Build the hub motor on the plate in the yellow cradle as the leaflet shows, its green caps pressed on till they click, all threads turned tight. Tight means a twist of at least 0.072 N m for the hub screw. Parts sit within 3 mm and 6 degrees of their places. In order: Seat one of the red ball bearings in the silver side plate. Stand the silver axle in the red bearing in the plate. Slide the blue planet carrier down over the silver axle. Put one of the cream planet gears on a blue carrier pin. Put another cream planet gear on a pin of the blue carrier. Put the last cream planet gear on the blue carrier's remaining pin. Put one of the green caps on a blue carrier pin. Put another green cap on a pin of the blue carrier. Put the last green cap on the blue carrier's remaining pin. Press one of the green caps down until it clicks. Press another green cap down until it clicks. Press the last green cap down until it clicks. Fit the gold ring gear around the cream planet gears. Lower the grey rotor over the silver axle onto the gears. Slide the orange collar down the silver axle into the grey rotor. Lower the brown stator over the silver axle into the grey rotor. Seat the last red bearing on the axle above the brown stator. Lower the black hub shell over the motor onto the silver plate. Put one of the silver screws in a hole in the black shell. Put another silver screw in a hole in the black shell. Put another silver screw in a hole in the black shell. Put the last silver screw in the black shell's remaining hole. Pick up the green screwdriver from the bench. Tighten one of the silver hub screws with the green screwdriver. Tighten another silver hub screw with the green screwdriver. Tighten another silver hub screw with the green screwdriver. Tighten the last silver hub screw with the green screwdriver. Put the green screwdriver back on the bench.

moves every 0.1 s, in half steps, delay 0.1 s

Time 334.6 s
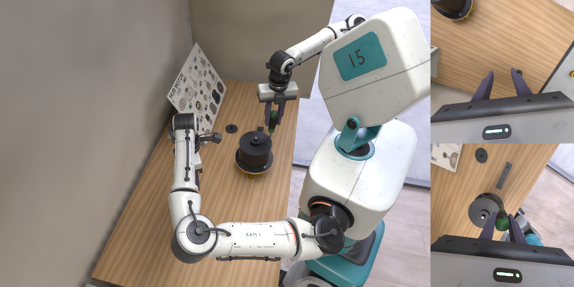C549 R542708454500600500599500517032e607637491 L469711392500600500525500403050e477653318

R499500502500392500500e495520511
R500500500500392500500
R500498500500392500500
R499500502500392500500
R499500502500392500500e494518507
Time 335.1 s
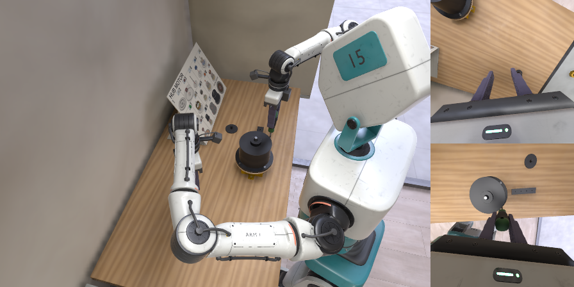C549 R542708454500600500536500593032e605644495 L469711392500600500525500403050e477653318

R500500500500392500500
R498500499500392500500
R498500499500392500500e492518506
R500500500500390500500
R500500500500390500500
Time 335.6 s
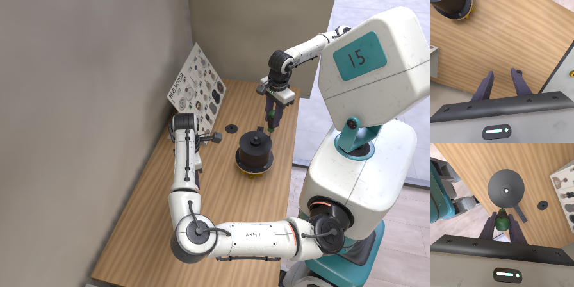C549 R542708454500600500438500578032e603650497 L469711392500600500525500403050e477653318

R498500499500392500500e493516504
R498500499500392500500
R501500498500392500500
R501500498501392498500
R498500499501392498500e491514502
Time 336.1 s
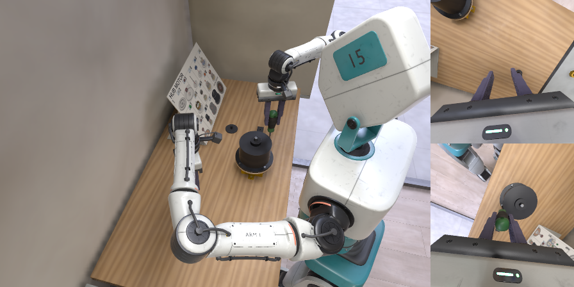C549 R541708454500600500400500496032e601655498 L469711392500600500525500403050e477653318

R498500499500392500500
R501498498500394500500
R502500499502406501500e496506501
R501500498500426500500e506488500
R500498500500458500500
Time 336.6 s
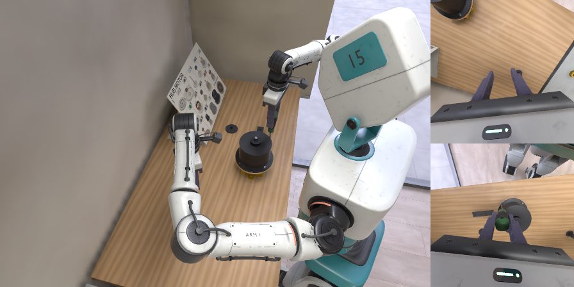C549 R541708454500600500458500409032e599659499 L469711392500600500525500403050e477653318

hold
R500500500
hold
R500502500
R500508500
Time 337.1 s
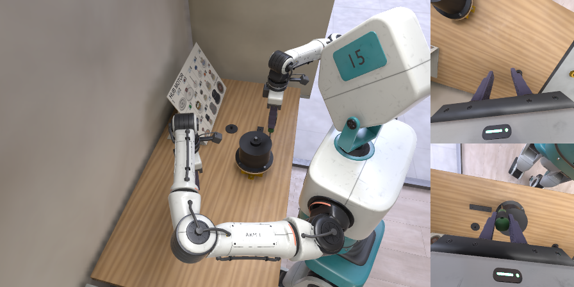C549 R541708454500600500476500403032e599658498 L469711392500600500525500403050e477653318

R500514500500504500500
R500510500500530500500
R500504500500560500500e505486497
R500504500500584500500
R499504502500602500500
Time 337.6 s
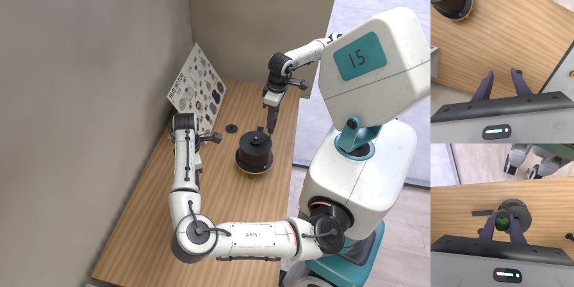C549 R541709454500600501447501415032e600657498 L469711392500600500525500403050e477653318

R499504502500608500500
R499504502499610502500e511482497
R501504502499610502500
R499504502500610500500
R500504500500610500500e508480494
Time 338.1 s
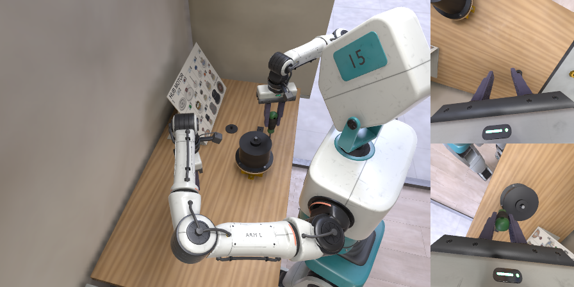C549 R542709454500600500400500501032e602653498 L469711392500600500525500403050e477654318

R502504501500610500500
R502504501500610500500
R502504501500610500500e510478494
R502504501500610500500
R502504501500610500500
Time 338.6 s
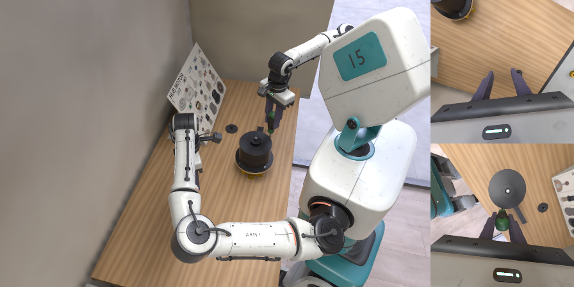C549 R542709454500600500451500587032e604647496 L469711392500600500525500403050e477653318

R500504500500610500500e506478491
R501504498500610500500
R501504498500608500500
R501504498500608500500e506476487
R501504498500610500500
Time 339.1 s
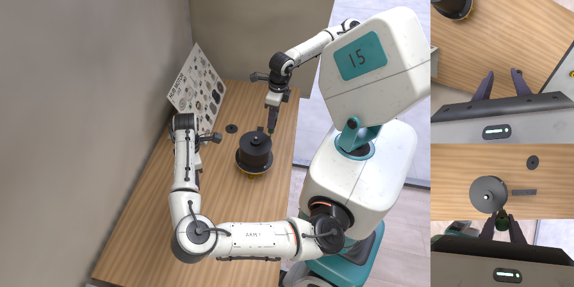C549 R542710454500600500550500586032e606642494 L469711392500600500525500403050e477653318

R501504498500610500500
R500504500500610500500e506474485
R500504500500606500500
R500504500500594500500
R500504500500574500500
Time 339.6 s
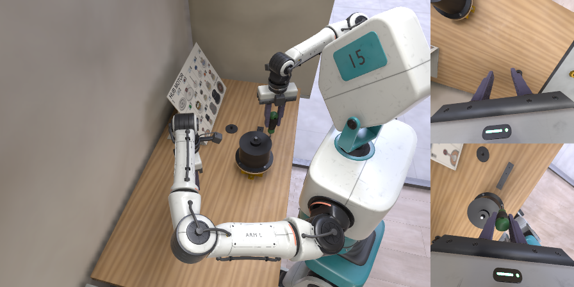C549 R542710454500600500600500502032e608635490 L469711392500600500525500403050e477653318

R500504500500542500500
hold
R500504500500502500500
hold
R500502500
R500496500
R500488500500496500500
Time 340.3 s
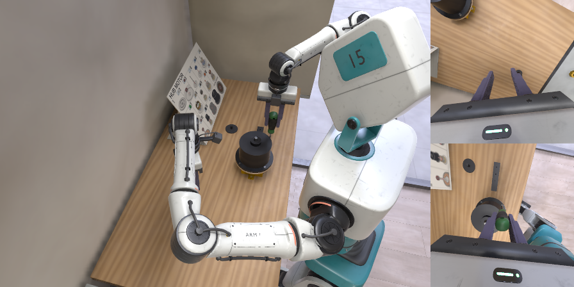C549 R542710454500600500597500476032e608633488 L469711392500600500525500403050e477653318

R500488500500470500500e501498498
R500496500500440500500
R500500500500416500500
R502500501500400500500
R501500502500394500500
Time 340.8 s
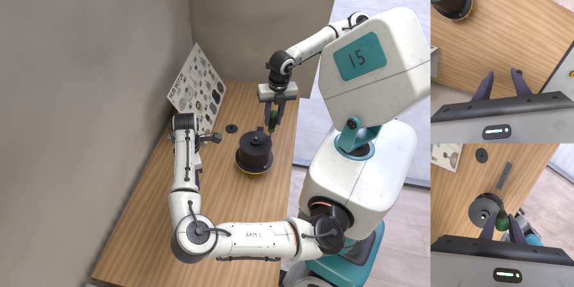C549 R542708454500600500600500508032e608635490 L469711392500600500525500403050e477653318

R499500502500392500500e492522512
R500500500500392500500
R500500500500392500500
R499500502500392500500e494520509
R498500501500392500500
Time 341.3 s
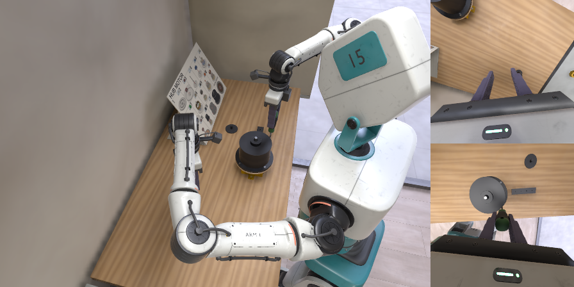C549 R542708454500600500536500593032e606642494 L469711392500600500525500403050e477653318

R498500499500392500500
R498500499500390500500
R500500500500390500500e492518506
R500500500500392500500
R500498500500392500500
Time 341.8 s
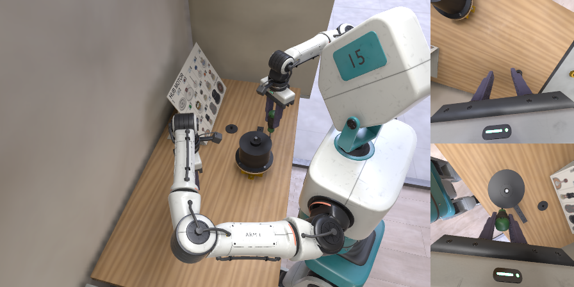C549 R542708454500600500437500578032e604648496 L469711392500600500525500403050e477653318

R498500499500392500500e493516504
R498500499500392500500
R499500498500392500500
R500500500501392498500
R500500500500392500500e491514502
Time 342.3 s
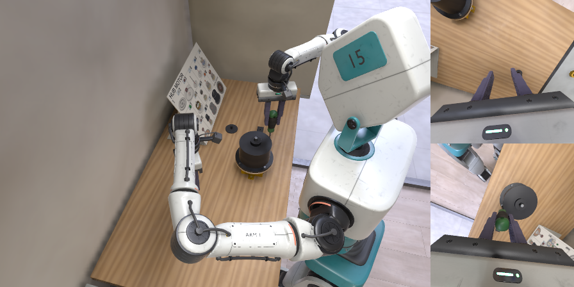C549 R541708454500600500401500485032e602653498 L469711392500600500525500403050e477653318

R501500498500390500500
R501500498502394501500
R500500500502408501500
R501500498500426500500e498506501
R501500498500458500500
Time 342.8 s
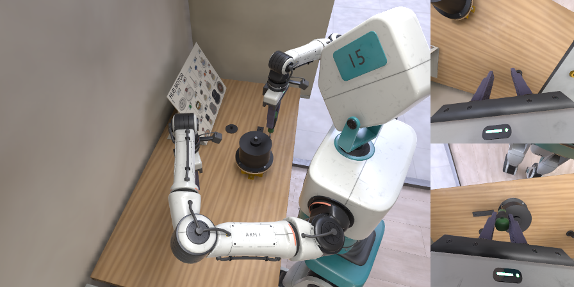C549 R541708454500600500458500409032e599658499 L469711392500600500525500403050e477653318

R500498500
hold
R500500500500500500500
hold
R500508500
R500514500500504500500
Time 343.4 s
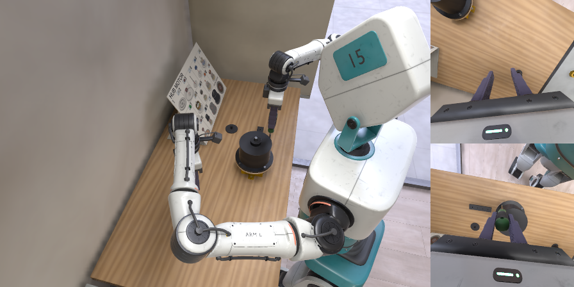C549 R541708454500600500476500403032e599658499 L469711392500600500525500403050e477653318

R500510500500530500500
R500504500500560500500
R499504502498584499500
R499504502498602499500e511486499
R500504500500610500500
